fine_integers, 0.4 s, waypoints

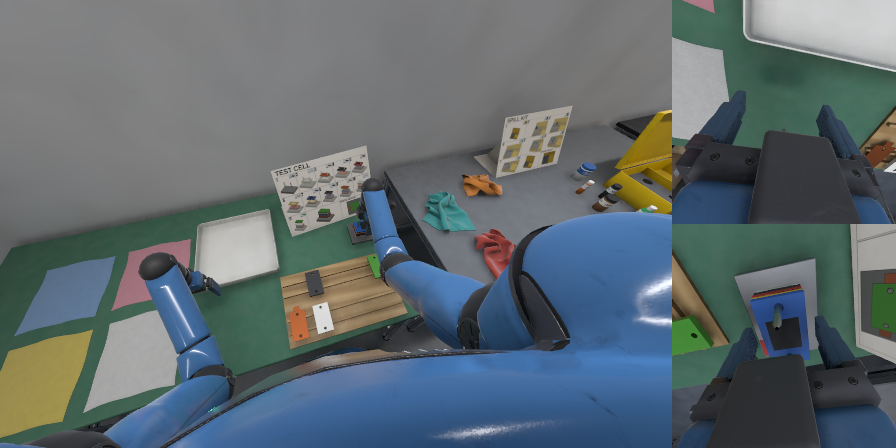R 596 -310 867, 0 0 -100, 100 -8 0, 76. L 465 336 907, 0 0 -100, -1 -100 0, 94. Base. Head -17 54. Camera 100 -22 1657, 55 -17 -81, -30 -95 0
59576,-31027,86656,23031,21344,6,7640,46452,33639,90725,-31412,158,-25,9400,0,0,0,-3015,9506

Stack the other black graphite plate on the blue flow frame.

59097,-30205,92325,23489,20924,-42,7640,46443,33641,90727,-31413,158,-26,9400,1,8,0,-3028,9505
